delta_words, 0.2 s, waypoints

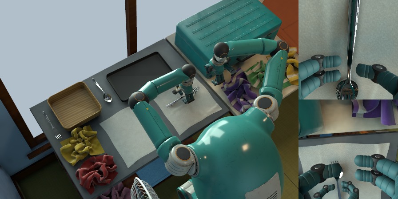R 359 1562 1087, -1 100 -1, 55 0 -84, 18, tips 0 -18 129, 12 17 131, -12 17 130. L 218 1671 1043, 0 100 1, -55 -1 84, 20, tips 0 19 129, 12 -18 131, -12 -18 130. Base. Camera 2466, 2 85 52, 100 -2 0

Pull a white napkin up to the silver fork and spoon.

R right 0 tipaway 0t500500500i500500500m500499500 L left 3 up 30 close 1t500501500i500500500m500501500 B500500500
